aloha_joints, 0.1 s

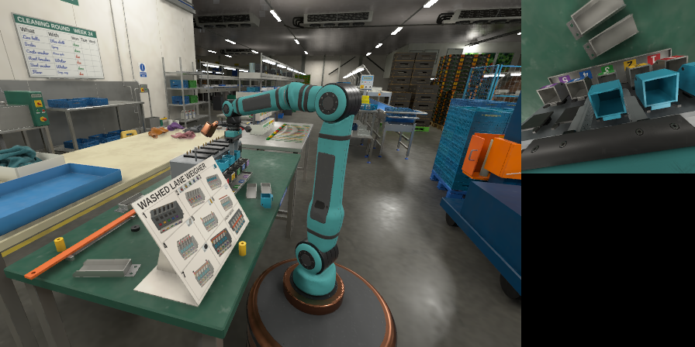R joints -31 -6 107 0 79 -31, 520 272 187, 0 0 -100, -88 48 0, 49. Base. Camera -708 437 531, 91 -23 -34, -24 -97 2
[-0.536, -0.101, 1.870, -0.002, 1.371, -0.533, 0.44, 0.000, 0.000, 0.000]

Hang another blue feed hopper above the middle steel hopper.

[-0.537, -0.102, 1.876, -0.002, 1.365, -0.533, 0.35, 0.000, 0.000, 0.000]
